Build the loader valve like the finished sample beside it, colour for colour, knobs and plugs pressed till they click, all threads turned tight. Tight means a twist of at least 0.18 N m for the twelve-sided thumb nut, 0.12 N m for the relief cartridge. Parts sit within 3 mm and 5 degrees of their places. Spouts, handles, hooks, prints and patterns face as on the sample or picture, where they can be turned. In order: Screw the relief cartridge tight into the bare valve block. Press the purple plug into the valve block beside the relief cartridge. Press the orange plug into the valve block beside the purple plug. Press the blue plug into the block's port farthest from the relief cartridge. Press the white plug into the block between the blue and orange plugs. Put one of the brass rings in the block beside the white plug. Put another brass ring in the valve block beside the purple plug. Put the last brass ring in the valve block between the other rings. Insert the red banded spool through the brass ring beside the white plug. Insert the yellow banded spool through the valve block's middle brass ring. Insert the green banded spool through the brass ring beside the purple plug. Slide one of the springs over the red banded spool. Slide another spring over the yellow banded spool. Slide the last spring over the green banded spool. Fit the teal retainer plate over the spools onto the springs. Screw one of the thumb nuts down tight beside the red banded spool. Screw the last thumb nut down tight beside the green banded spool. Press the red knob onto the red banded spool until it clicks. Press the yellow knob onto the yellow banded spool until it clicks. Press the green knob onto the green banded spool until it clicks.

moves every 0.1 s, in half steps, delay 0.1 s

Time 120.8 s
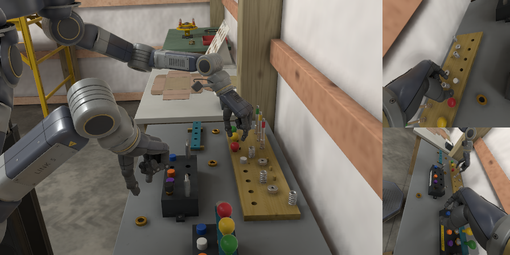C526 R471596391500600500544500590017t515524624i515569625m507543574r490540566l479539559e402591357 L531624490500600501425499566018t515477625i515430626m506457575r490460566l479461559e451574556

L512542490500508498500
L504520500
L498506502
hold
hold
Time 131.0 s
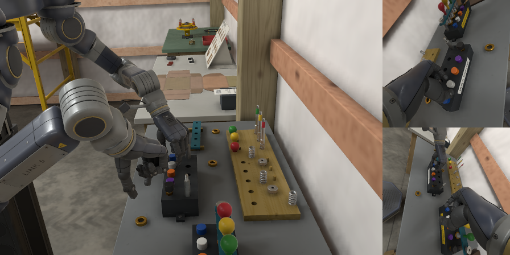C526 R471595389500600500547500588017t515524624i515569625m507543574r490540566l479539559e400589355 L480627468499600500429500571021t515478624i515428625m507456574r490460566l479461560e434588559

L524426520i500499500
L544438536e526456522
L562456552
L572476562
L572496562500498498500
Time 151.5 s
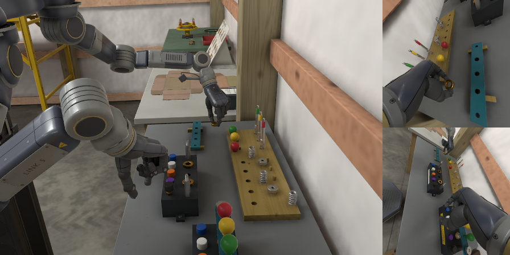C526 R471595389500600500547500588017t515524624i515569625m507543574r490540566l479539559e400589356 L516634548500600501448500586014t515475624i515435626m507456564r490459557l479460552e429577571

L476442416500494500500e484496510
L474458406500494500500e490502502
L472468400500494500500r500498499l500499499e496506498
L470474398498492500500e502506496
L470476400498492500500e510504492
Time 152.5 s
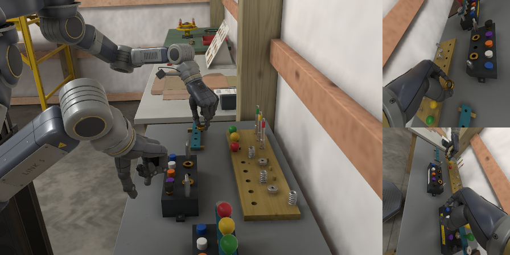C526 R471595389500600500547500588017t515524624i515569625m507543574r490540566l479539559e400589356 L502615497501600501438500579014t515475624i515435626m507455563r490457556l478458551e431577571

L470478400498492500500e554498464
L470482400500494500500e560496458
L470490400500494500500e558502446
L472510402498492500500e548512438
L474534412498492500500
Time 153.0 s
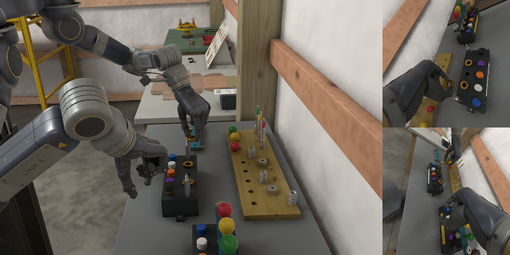C526 R471595389500600500547500588017t515524624i515569625m507543574r490540566l479539559e400589355 L495611469500600501433500575014t515475624i515435626m507455563r490457556l478458551e445578560

L480560436500494500500
L486576462500494500500
L492568484
L496548498
L498524504e492506502
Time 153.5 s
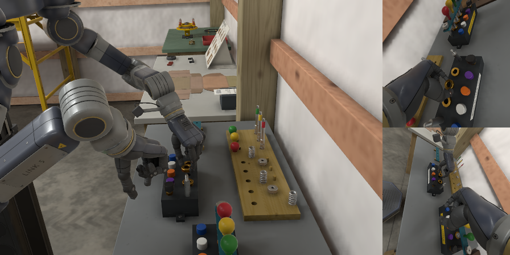C526 R471596389500600500547500588017t515524624i515569625m507543574r490540566l479539559e400589356 L491627456500600501430500571014t515475624i515435626m507455563r490457556l478458551e447586548

Le500498502
L500498502500498500500
hold
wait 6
L498500504
hold
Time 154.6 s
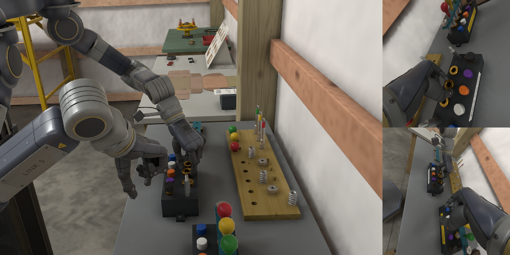C526 R471596389500600500547500588017t515524624i515569625m507543574r490540566l479539559e400589356 L491629456500600501429500571014t515475624i515435626m507455563r490457556l478458551e446587548

hold
hold
L498502500
L500504500
hold
hold
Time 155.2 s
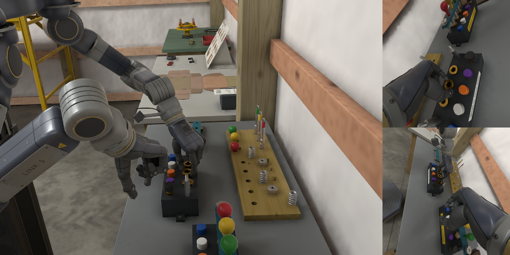C526 R471596389500600500547500588017t515524624i515569625m507543574r490540566l479539559e400589356 L491630456500600501429500571014t515475624i515435626m507455563r490457556l478458551e445587548

hold
Lt501494499i501506499
Lt500499500i500501500
Lt500502500i500499500
Lt500503500i500498500
Lt500504500i500496500
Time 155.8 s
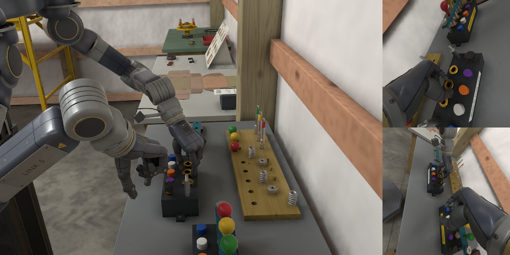C526 R471596389500600500547500588017t515524624i515569625m507543574r490540566l479539559e400589356 L492630456500600501429500571017t514477624i515433626m507455563r490457556l478458551e445587548

Lt500504500i500493500m500501503r500501502l500501501
Lt500501500i500495500m500501506r500504504l501502505
Lm500501507r500501505l500501504
L500494502t501494500i500507500m499500508r500501508l501502507
L502476504
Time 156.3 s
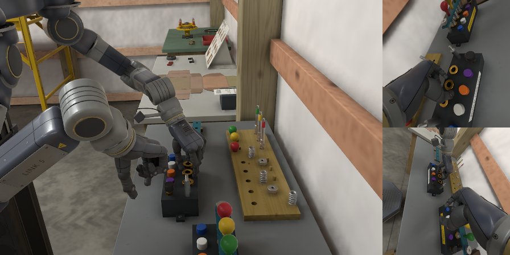C526 R471596389500600500547500588017t515524624i515569625m507543574r490540566l479539559e400589356 L492630456500600501429500571022t514479624i515427626m507457570r490459561l478460555e445587548

L510458512t500495500i500507499
L534452532500498500500t500499500i500504499
L560454552500496500500t500495499i501507498m500500499r500500499l500499500e516464526
L572460564500494500500t500497500i500501500m500500501r500500501e512462530
L576466568t500497500i500502500m500500501r500500501e510466526
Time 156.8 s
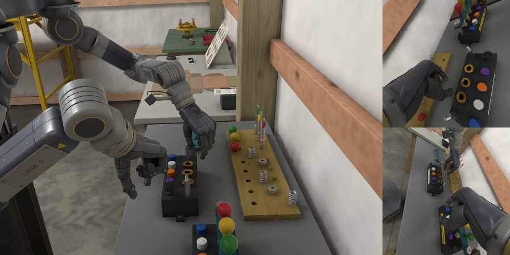C526 R471596389500600500547500588017t515524624i515569625m507543574r490540566l479539559e400589356 L501619464500600501428500569010t515472624i516438625m506457573r490460565l479461559e449582552

L578472568500496500500t500500501i500497501e508470522
L578472568500494500500i500498500e510470516
L578472566500494498500t500501500e512470512
L578472566500496498500e514472508
L576474568500496500500e518472502
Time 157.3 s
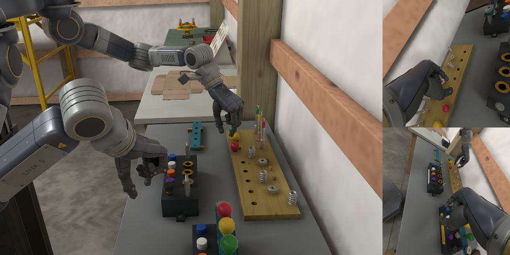C526 R471596389500600500547500588017t515524624i515569625m507543574r490540566l479539559e400589356 L523612482500600501425500566010t515471625i516435625m506457574r490460566l479461559e451573557

L576474568500494500500e520470496
L578474568e524470490
L578476566500496498500e526470486
L574484564500494498500e528472480
L568494560
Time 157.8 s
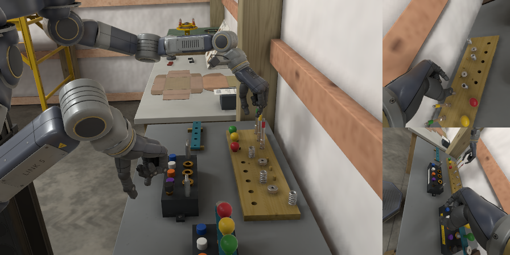C526 R471596389500600500547500588017t515524624i515569625m507543574r490540566l479539559e400589356 L545605501500600500422500563011t515472625i516435625m506457574r490460566l479461559e457565556

L544512540500498500500
L520526520500498500500
L504520508
L498506502
hold
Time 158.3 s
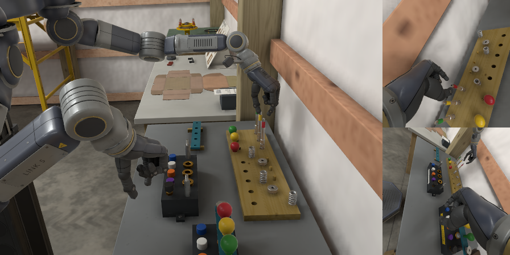C526 R471596389500600500547500588017t515524624i515569625m507543574r490540566l479539559e400589356 L554609508500600500421500561011t515472625i516435625m506457574r490460566l479461559e461562551

hold
hold
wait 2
L498516502
L498532502
L498540502
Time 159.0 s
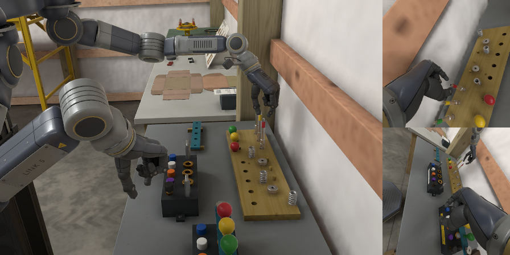C526 R471595389500600500547500588017t515524624i515569625m507543574r490540566l479539559e400589356 L554611508500600500421500561011t515472625i516435625m506457574r490460566l479461559e461563550

L500538502t500495500i500503500
L498528500t500494500
L496518500i500503500
L496508500t500495500i500504500
Lt500495500
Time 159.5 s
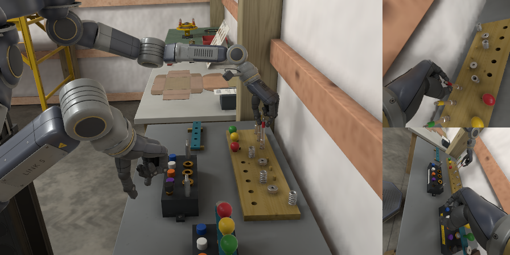C526 R471596389500600500547500588017t515524624i515569625m507543574r490540566l479539559e400589356 L554620508500600500421500561003t515466625i516438625m506457574r490460566l479461559e461567548

L498498500t500495500i500504500
Lt500498499i500502499
Lt500493497i501508497m500500498r500500498l500500499
Lt501487495i502513495m500500497r500500497l500500497
Lt501484494i502514495m500500497r500500497l501500497
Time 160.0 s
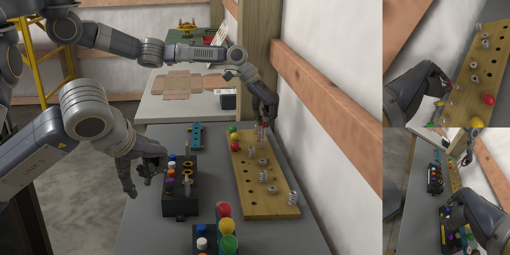C526 R471596389500600500547500588017t515524624i515569625m507543574r490540566l479539559e400589356 L554620508500600500421500561000t515463624i516441625m506456573r490460565l478460559e461567548

Lm500500497r500500497
Lm500500497r500500497l501499498
Lt502486495m500500497r500500497l500500498
L498496500m500500497r500500497l500500498
L498490500m500500497r500499497l500500498
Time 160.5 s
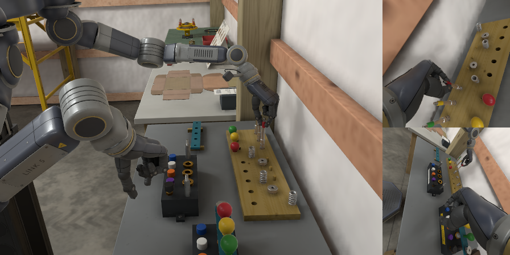C526 R471595389500600500547500588017t515524624i515569625m507543574r490540566l479539559e400589356 L554620508500600500421500561000t515462624i516441625m506456569r490460561l479460555e460567548

L496480500
L494468500m500500497r500499498l500499498
L488458496e500480516
L476450488m500500497r500499498
L464446480
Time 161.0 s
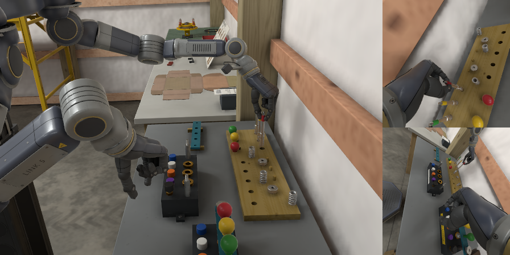C526 R471596389500600500547500588017t515524624i515569625m507543574r490540566l479539559e400589356 L552612507500600500421500561000t515462624i516441625m506456565r490459557l478459552e460565551

L448448468
L434454460
L422464452
L414474446e478506524
L408484442e480506520
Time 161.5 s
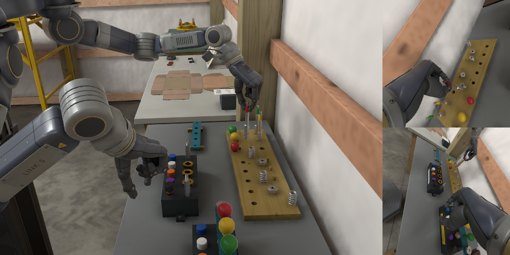C526 R471595389500600500547500588017t515524624i515569625m507543574r490540566l479539559e400589356 L536600497501600500421500561000t515462624i516441625m506456563r490458556l478459551e455564558

L406486442e484510512
L406488442e488512506
L406492442e494510502
L408494442e498510496
L412498444e502512490
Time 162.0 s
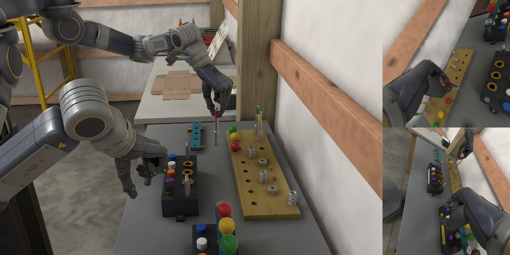C526 R471596389500600500547500588017t515524624i515569625m507543574r490540566l479539559e400589355 L511598481501600500421500561000t515462624i516441625m506456563r490458556l478459551e451567562

L420506450e504514486
L432512458e504516484
L448514468e504514486
L462516478e502512490
L478514488
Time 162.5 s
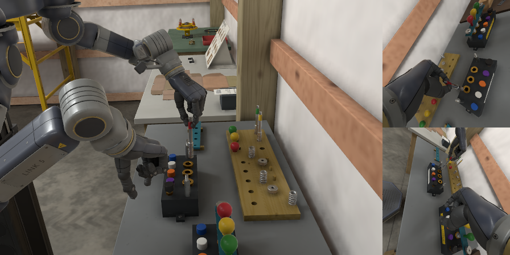C526 R471596389500600500547500588017t515524624i515569625m507543574r490540566l479539559e400589356 L493600469500600500421500561000t515462624i516441625m506456563r490458556l478459551e452571558

L490510496
L496506500
hold
hold
hold
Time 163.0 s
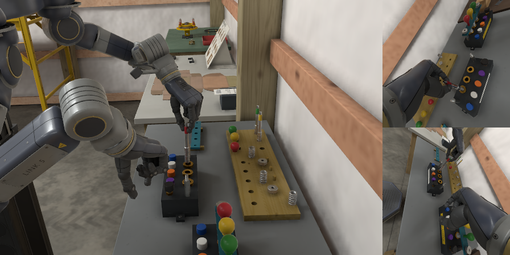C526 R471596389500600500547500588017t515524624i515569625m507543574r490540566l479539559e400589355 L491603468500600500421500561000t515462624i516441625m506456563r490458556l478459551e451572558

hold
hold
hold
L498500500
L498504502498500498500
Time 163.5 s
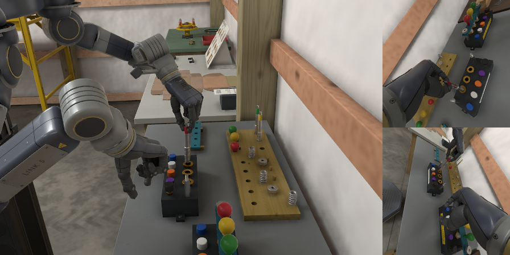C526 R471596389500600500547500588017t515524624i515569625m507543574r490540566l479539559e400589355 L491603468500600500421500561000t515462624i516441625m506456563r490458556l478459551e451572558

L498508502
L498508502
L496508502
L496510500
L498508500
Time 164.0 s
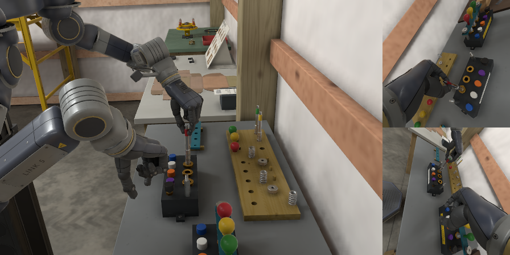C526 R471596389500600500547500588017t515524624i515569625m507543574r490540566l479539559e400589355 L491605468501600499421501561000t515462624i516441625m506456563r490458556l478459551e450574558

L498508502
L498508502
L498508502
L498508502
L498508500
